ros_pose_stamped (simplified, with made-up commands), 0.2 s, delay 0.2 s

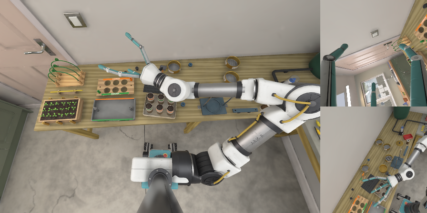R 466 176 508, 57 81 -11, -67 39 -63, 175, tips 0 -96 200, 83 48 200, -83 48 200. Base. Camera 74 -4 960, 36 1 -93, 2 -100 0
pose: {position: {x: 0.4660, y: 0.1761, z: 0.5077}, orientation: {x: -0.545, y: 0.507, z: 0.089, w: 0.662}}
gripper: {position: 0.1749}
thumb: {thumb_x: 0.0000, thumb_y: -0.0963, thumb_z: 0.1995}
index: {index_x: 0.0833, index_y: 0.0480, index_z: 0.1996}
middle: {middle_x: -0.0833, middle_y: 0.0480, middle_z: 0.1996}
base: {forward: 0.0000, left: 0.0000, turn_left: 0.000}

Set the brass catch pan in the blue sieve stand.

pose: {position: {x: 0.6203, y: -0.0169, z: 0.4706}, orientation: {x: -0.271, y: 0.732, z: -0.007, w: 0.626}}
thumb: {thumb_x: 0.0000, thumb_y: -0.0962, thumb_z: 0.1996}
index: {index_x: 0.0832, index_y: 0.0480, index_z: 0.1996}
middle: {middle_x: -0.0832, middle_y: 0.0479, middle_z: 0.1996}
base: {forward: 0.0000, left: 0.0002, turn_left: 0.000}
